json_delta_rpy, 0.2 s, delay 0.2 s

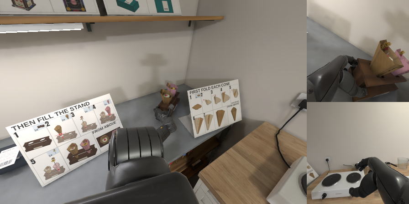R 380 -338 373, 35 74 -58, 91 -10 41, 63, tips 15 8 125, 24 85 125, 6 85 125, -10 41 66, -22 39 60. L 255 708 50, 59 70 -41, 76 -65 0, 77, tips 15 -1 124, 24 -91 125, 6 -95 125, -10 -40 66, -21 -39 60. Base. Head 75 36. Camera 13 84 615, 20 78 -59, 97 -25 -1

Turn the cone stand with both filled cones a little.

{"left": {"grip": 0.63, "thumb": {"thumb_x": 0.0, "thumb_y": -4.1, "thumb_z": 0.0}, "index": {"index_x": 0.0, "index_y": 3.6, "index_z": -0.1}, "middle": {"middle_x": 0.0, "middle_y": 3.2, "middle_z": 0.0}}}
